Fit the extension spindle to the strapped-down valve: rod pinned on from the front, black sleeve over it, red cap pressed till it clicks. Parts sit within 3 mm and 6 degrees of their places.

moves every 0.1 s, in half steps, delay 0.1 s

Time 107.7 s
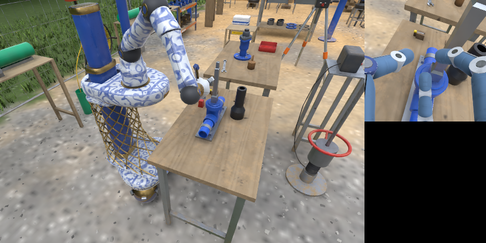C540 R524615463526540588588529461020t500479644i515509644m485508643e477528455

R472490536474492529500t500497502i506503503m494504503
R475492545474492527500
R481496549472490524500t500496502
R487500553473488522500
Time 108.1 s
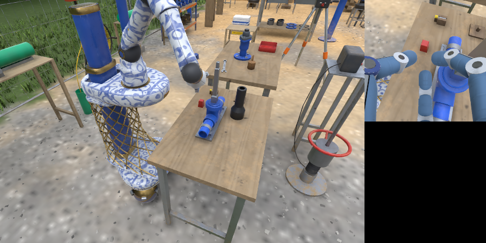C540 R517613472511560579583538459027t500478646i518510646m482511646e473518469

R491502558473488520500
R494506560471486518500
R500512564469484514500
R508516569469484510500
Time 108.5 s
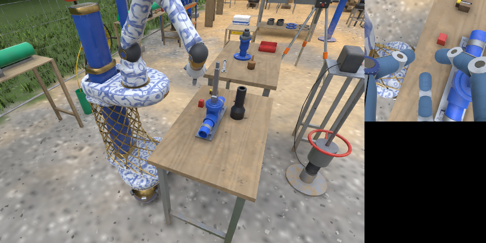C540 R514615484494577564581541458030t500477646i520511646m480512646e471512482

R512520571467484508500
R518524575468482504500
R525530582468482500500
R531536588470482496500
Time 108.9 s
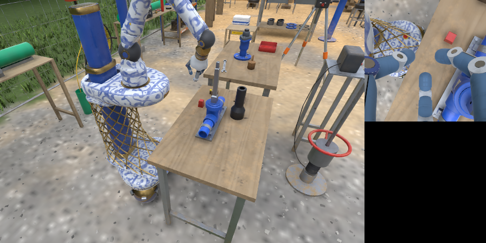C540 R517621499483590541585535460030t500477646i520511646m480512646e471511493

R537540590472484492500
R539544590475486490500
R539548588477488489500
R541554585481490485500
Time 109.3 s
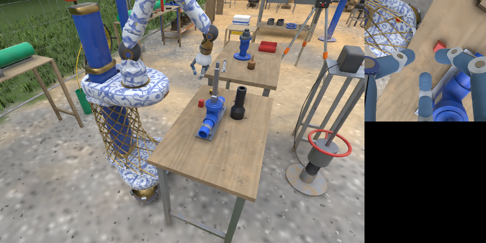C540 R524629516483596521590524464030t500477646i520511646m480512646e476513501

R541558581485492483500
R542562575487496483500
R542568569487498485500
R543576559489498485500
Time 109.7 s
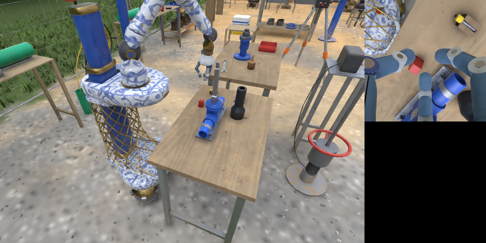C540 R535644536494600506594507467030t500477646i520511646m480512646e487524519

R543578549491500483500
R536566532493502486500
R525550520495502490500
R516528507496500494500
